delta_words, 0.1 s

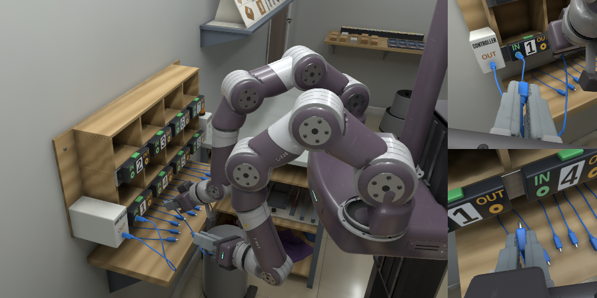R -139 755 1004, -67 61 42, 52 -1 85, 12. L -38 713 805, -79 16 59, 60 38 70, 12. Base. Camera 902, 2 48 88, 100 -3 0

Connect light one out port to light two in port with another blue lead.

R left 3 up 9 away 5 tipnear 8 ccw 3 tipleft 2 close 12 L right 8 up 44 away 24 tipnear 3 ccw 5 tipleft 2 close 12
